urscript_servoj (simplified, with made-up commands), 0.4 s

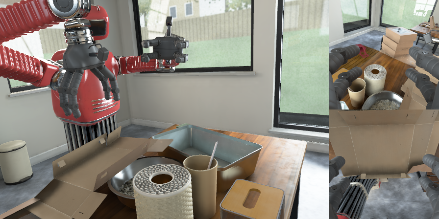R joints -17 107 42 97 -66 100 -56, 448 -476 251, -2 11 -99, -25 -96 -10, 108, tips 18 -62 147, 18 62 147, -18 62 147, -18 -62 147. L joints 99 -11 -75 58 -73 21 -109, 605 -368 362, 23 -97 -11, -97 -24 10, 68, tips 18 42 147, 18 -42 146, -18 -42 147, -18 42 147. Torso joints 295. Camera 842 -935 360, -38 89 -24, 92 38 -8
right: servoj([-0.3022, 1.8737, 0.7275, 1.6843, -1.1560, 1.7508, -0.9857])
right: rq_move(36)
right: set_thumb([0.018, -0.062, 0.147])
right: set_index([0.018, 0.062, 0.147])
right: set_middle([-0.018, 0.062, 0.147])
right: set_ring([-0.018, -0.062, 0.147])
left: servoj([1.7364, -0.1912, -1.3060, 1.0150, -1.2814, 0.3621, -1.8947])
left: rq_move(118)
left: set_thumb([0.018, 0.042, 0.147])
left: set_index([0.018, -0.042, 0.146])
left: set_middle([-0.018, -0.042, 0.147])
left: set_ring([-0.018, 0.042, 0.147])
set_torso([0.295])

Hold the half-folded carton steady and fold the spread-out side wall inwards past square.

right: servoj([-0.2825, 1.8801, 0.7128, 1.6800, -1.1482, 1.7505, -0.9886])
right: rq_move(35)
left: servoj([1.7430, -0.1935, -1.3001, 1.0128, -1.2889, 0.3662, -1.8858])
left: rq_move(117)
left: set_index([0.018, -0.042, 0.147])
set_torso([0.289])
